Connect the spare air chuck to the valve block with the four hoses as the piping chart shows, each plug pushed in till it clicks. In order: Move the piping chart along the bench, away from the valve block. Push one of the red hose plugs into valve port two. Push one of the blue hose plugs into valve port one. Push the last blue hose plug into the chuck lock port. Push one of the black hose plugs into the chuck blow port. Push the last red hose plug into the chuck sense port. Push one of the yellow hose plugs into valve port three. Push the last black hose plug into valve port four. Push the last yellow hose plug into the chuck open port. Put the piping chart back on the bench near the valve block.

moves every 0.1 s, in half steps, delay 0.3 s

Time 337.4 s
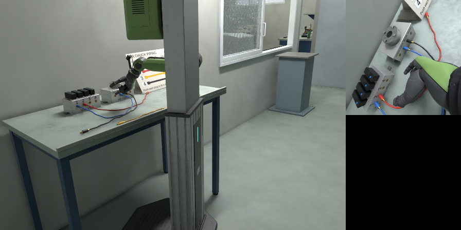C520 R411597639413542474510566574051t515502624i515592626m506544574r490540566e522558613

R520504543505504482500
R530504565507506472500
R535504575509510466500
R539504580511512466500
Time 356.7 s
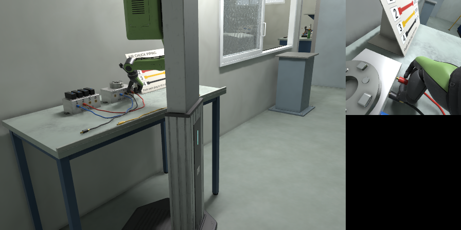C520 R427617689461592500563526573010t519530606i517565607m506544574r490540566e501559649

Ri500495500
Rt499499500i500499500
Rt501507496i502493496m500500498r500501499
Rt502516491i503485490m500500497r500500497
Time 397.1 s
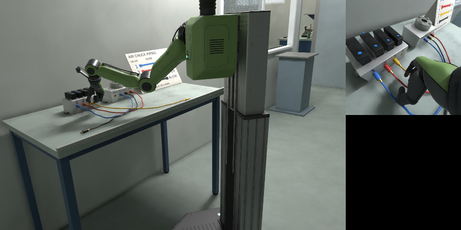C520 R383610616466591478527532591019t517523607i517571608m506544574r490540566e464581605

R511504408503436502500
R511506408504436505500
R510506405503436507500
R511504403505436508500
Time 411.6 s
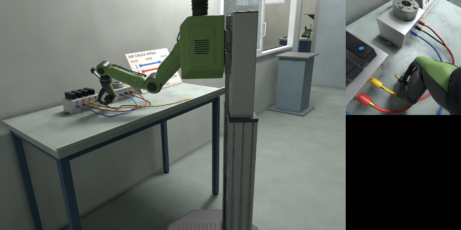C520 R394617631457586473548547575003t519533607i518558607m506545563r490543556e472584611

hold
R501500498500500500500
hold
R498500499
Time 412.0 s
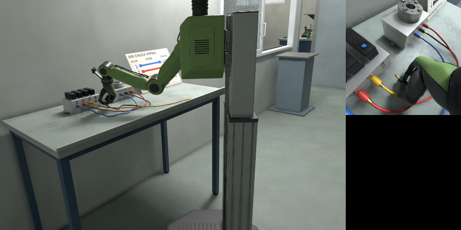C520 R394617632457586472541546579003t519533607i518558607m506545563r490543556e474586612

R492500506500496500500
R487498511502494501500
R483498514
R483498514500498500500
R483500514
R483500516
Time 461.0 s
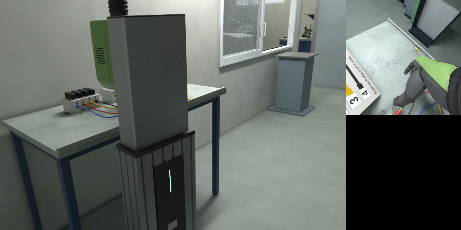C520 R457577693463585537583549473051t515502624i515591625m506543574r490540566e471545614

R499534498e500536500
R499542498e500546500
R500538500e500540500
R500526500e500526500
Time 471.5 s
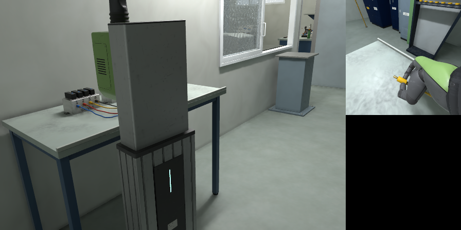C520 R493605684497587549593521470003t518533606i518558608m506545563r490543556e500578602

R535494467499474471500t501506497i501493496
R533492468499474471500t500503499i500496498
R531494469498476470500t500502499
R531494469498476470500
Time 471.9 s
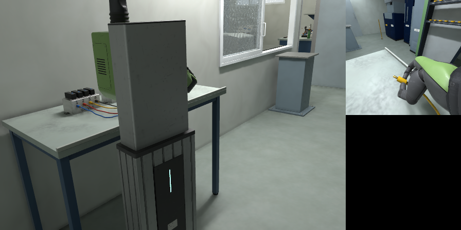C520 R501604676505586551600499492003t518533606i520558607m506545563r490543556e514581595

R532494470495476469500
R532492470495478467500
R530494471495480469500t499504498
R525494474495484473500t499503498
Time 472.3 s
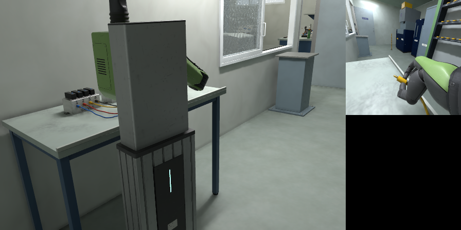C520 R508602670514584552597478510003t518533607i519558607m506545563r490543556e528576589

R521496479496488478500
R512498487497492486500
hold
Ri501495497
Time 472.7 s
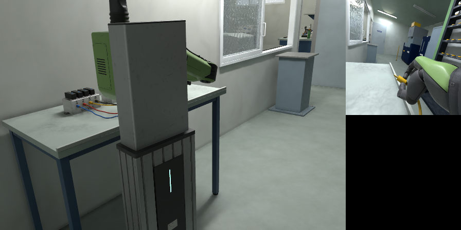C520 R515601664525581553587458524004t519533607i519559608m506545563r490543556e539567586

Rt498505498i501494497
Rt498506497i501493496
Rt498507496i501492495
Rt499508496i502491495
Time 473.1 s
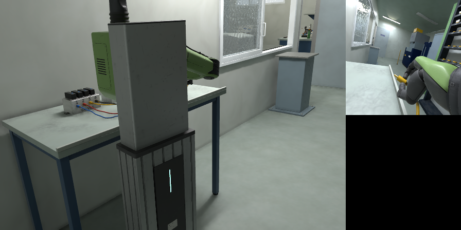C520 R517601662528580553584453528004t519533607i519559608m506545563r490543556e541563586

Rt499509496i502490495
Ri502490494
B500500503
B498500512
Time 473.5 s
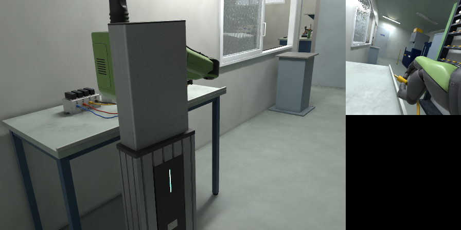C520 R517601662528580553584453528003t519533606i518558607m506545563r490543556e541564586

B496500525
R498498501 B494500538
B493500549
R496498500t500507497i502492496 B492500559
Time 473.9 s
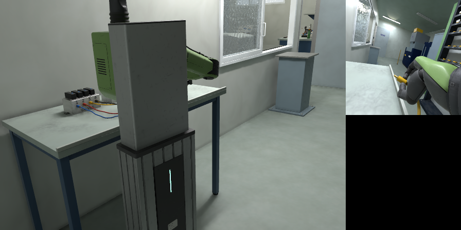C520 R516601662528580553584453528003t518533606i518558607m506545563r490543556e540564587

Rt500504498i501495497 B490499568
Rt500503499i500496498 B489499575
R498500499500500500500i500496498 B488499579
B488499581
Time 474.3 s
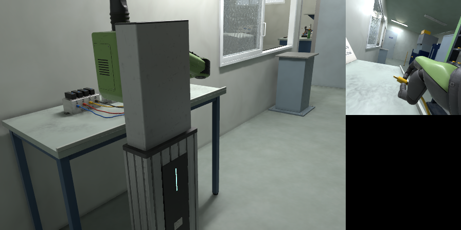C520 R494601666520580556579453539003t517533606i519558607m506545563r490543556e529564594

B488499582
B489499580
B489499576
B490499570
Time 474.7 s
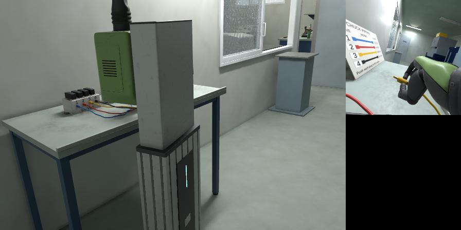C520 R463601666509581558570453554003t517533607i518558607m506545563r490543556e508564603

B491499563
R500500500 B492499553
R500500500 B494499542
R502500500 B496500530
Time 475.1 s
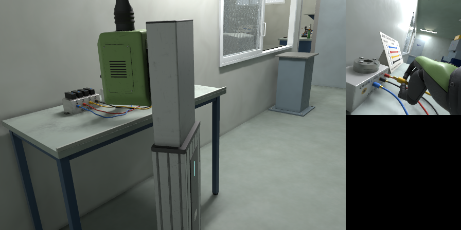C520 R427601658495581559556453568003t516533607i518558607m506545563r490543556e485564606

B497500518
hold
R502500501
hold
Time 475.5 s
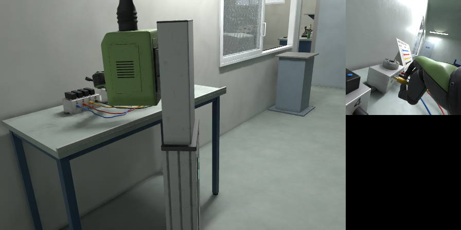C520 R404601648487581558545453576003t516533607i518558607m506545563r490543556e472564606

hold
hold
hold
Rt502503498
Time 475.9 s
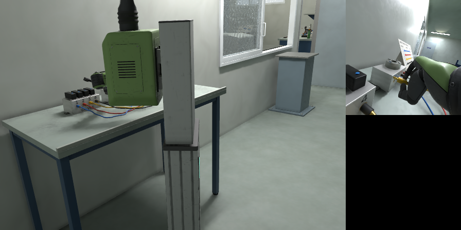C520 R403601647486580558544453576003t516533607i518558607m506545563r490543556e471564606

hold
hold
hold
hold
hold
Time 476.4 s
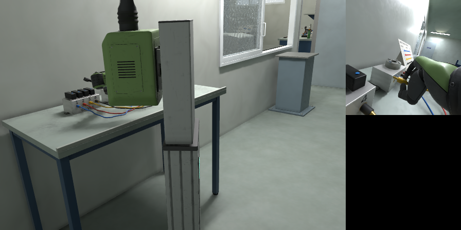C520 R403601647486580558544453576003t517533607i518558607m506545563r490543556e471564606

hold
hold
R514508508499508496500
R530518520498516493500
R546528531499524489500
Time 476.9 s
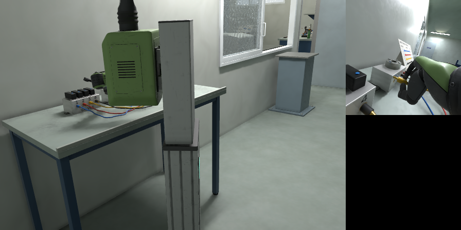C520 R403601647486580558544453576003t517533607i518558607m506545563r490543556e471564606

R554534539497528487500
R552544547491528485500
R542550551489524489500t501504498
R518546542488514497500t501505497i501495497
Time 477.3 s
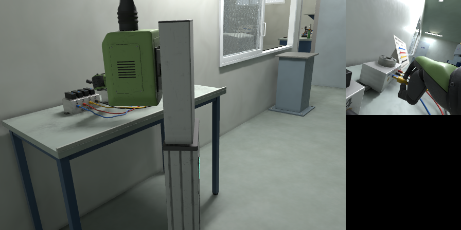C520 R410605652498582558550451571003t517533607i518558607m506545563r490543556e471566605

R495534528489502503500t501506497i501494497
R486518513t502507496i502493496
Rt502508496i502492495
Rt502504498i501495497
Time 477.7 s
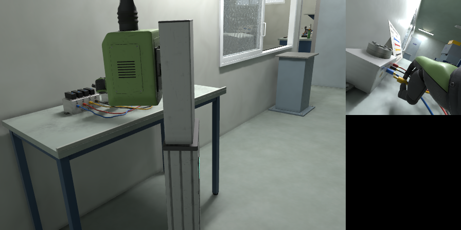C520 R417615661510586551557454568003t517533606i518558607m506545563r490543556e469572603

Rt501502499i500496498
hold
hold
hold
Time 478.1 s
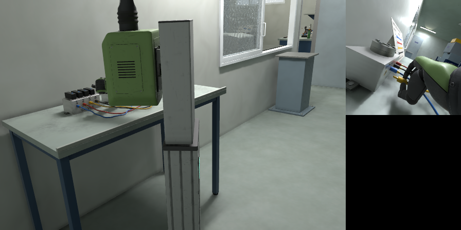C520 R415616662508587549557456569003t518534606i519558607m506545563r490543556e468573602

R494500507492506498500
R486500513486510496500
R481500516486508498500
R482498514491504502500
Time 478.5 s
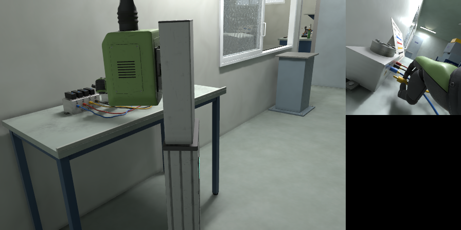C520 R415616662508587549557456569003t518534606i519558607m506545563r490543556e468573602

R487498509
R492498506497500503500
R492500506
R492500506499500502500
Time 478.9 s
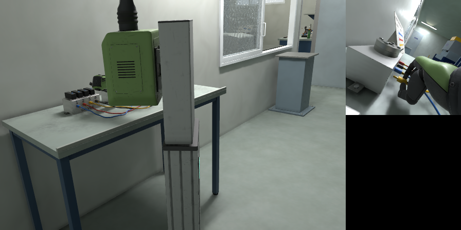C520 R412616665511591540560462570003t518534606i519558607m506545563r490543556e461575601

R494498507499500502500
R495498505499500502500
R495498505
R495500503499500502500
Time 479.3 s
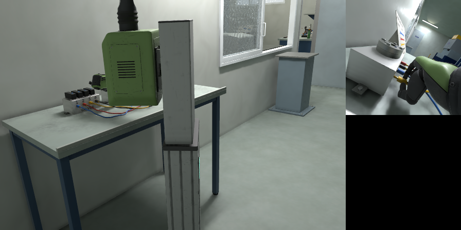C520 R410617666509592539561464571003t518534606i519558607m506545563r490543556e459576601

R495500503t501503498i501494497
Rt501504498
Rt501505498i501492496
Rt501506497
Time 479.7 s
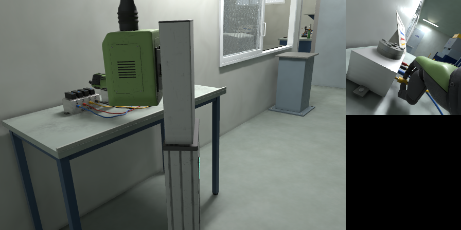C520 R410616667508592539561465571003t518534606i519559607m506545563r490543556e458576600

Rt502510496i502489494
Rt503517491i504483489m500500501r500500501
R496500499498500499500t504520488i505480485
Rt503521488i505478485m500501500
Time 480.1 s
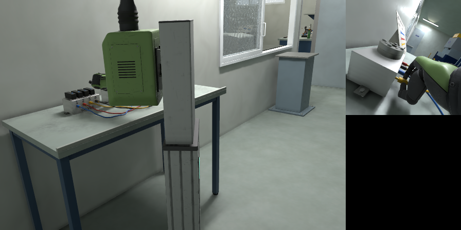C520 R410616667508592539561465571003t517534606i518558607m506545563r490543556e458576600

R496498501r500500499
R495498505i505478484
R490500506498500501500
R488500507
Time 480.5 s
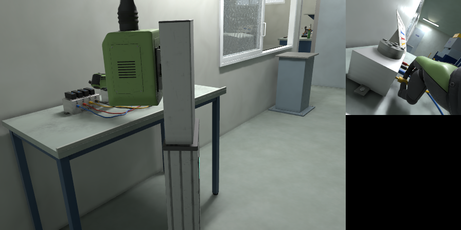C520 R409616667508592538561465571002t518535606i518558608m506545563r490543557e458576600

R488500505498500501500
R486500505497498503500
R484500506
R483500508497498503500
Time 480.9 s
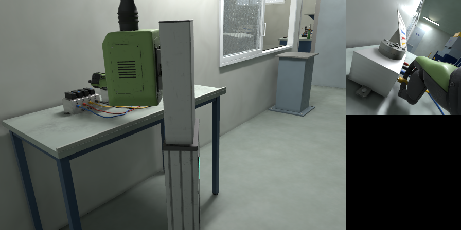C520 R409616667508593537562467571002t517535606i518558608m506545563r490543556e457576600

R481500509497498503500
R479500511497498503500t505521487i505478485
R481500509497498503500
R481498509
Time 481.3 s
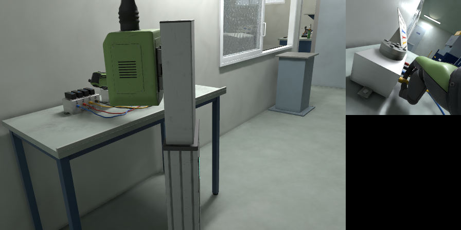C520 R408616668506593535563469571001t516535605i518558608m506545563r490543556e455576600

R479500511497496503500
R476500514
R495506503501500498500 B500500500
R498506499
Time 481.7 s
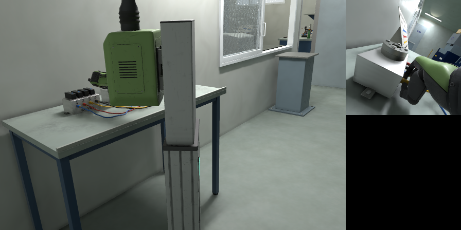C520 R407616669504594534564471572001t514536605i518558608m506545563r490543556e453576600

hold
hold
hold
hold
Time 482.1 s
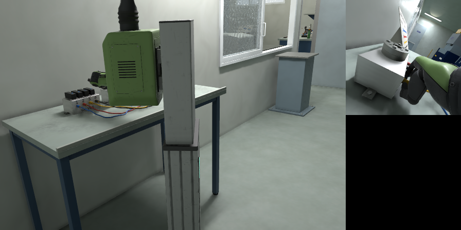C520 R406617669505594534564471571001t514536605i518559608m506545563r490543556e453576600

R496502501500500500500
R498502501
hold
hold
Rt505519489i504480486
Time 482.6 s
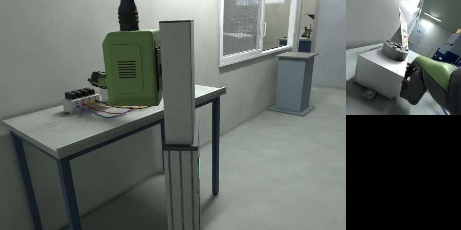C520 R406617669505594534564471571001t514536605i518558608m506545563r490543556e453576600

Rt502509496i502490495
Rt500499500i500499500
Rt500498500i499501500
Rt501497500i500502500
Rt501496501i500503499
Rt501494502i499505499m500499504r500499503
Rt502497501i499505499m500500506r500499505
Ri500502500m500500506r500499505
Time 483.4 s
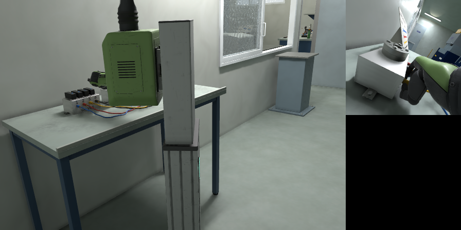C520 R406617669505594534564471571005t514534605i518561609m506545563r490543556e453576600

R502490494501500498500t502500500m500500505r500499506
R503476488502500494500i500499500m500499504r500499505
R511458480503500488500t501500500m500499504r500499504
R521444477507496483500t501498500i500501500
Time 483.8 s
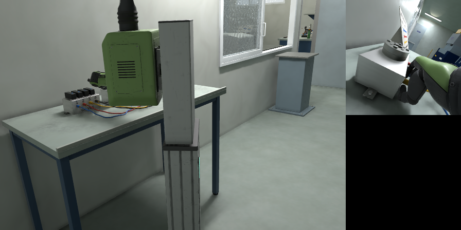C520 R406617669505594534564471571012t515529607i517566608m506545568r490542559e453576600

R528442474510494478500t500490501i499510500
R531448477511492476500t499490501
R527462482508492479500
R520474487507494483500t499497499
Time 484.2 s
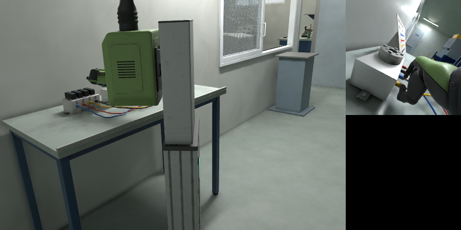C520 R408609666511592537561464571011t517528607i517565608m506544574r490540565e456573602

R512484493503498490500t500499499
R505492497
hold
R500500500500500500500
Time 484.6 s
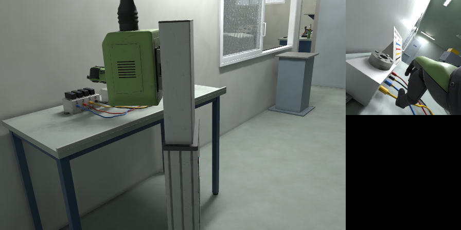C520 R414601663521588543552453571026t516519607i517575608m506544574r490540566e463568605

hold
Rt500499502i500502503m500500502
Rt501494510i500509512m499502516
Rt502484516i502521516m498516537
Rt500475514i504525511m499547546
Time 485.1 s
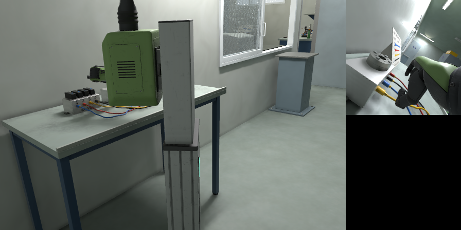C520 R415600662524587544550451571026t516518607i517575608m506544574r490540566e463568605

Rt499477506i506518504m501557532
Rt498486500i506507500m502541512
Rt498494499i504502500m501521501
hold
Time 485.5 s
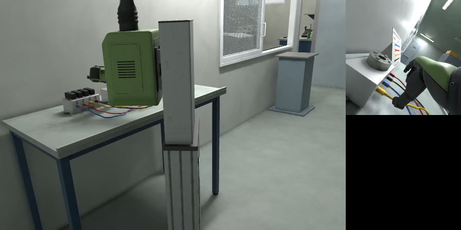C520 R415600662524587544550451571075t517497624i519601625m504573621r490540566e463568605

Ri500501500
hold
R501500498t500505501i500499500m500499499
R495500488501492498500t500515501i500490501m500490499
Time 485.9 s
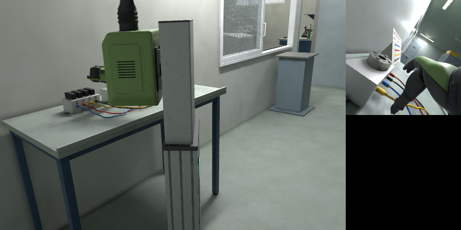C520 R415600662524587544550451571096t515488623i524606624m506605626r490540566e463568605

R487500472502482494500t500516501i500486501m500488500
R476500444501466490500t500513500i500487500m500487500
R466500417498454485500t500506500i500488500m500487500
R460500402491448485500t500506500i500495500m500489500
R455500397489450489500i500495500m500495500
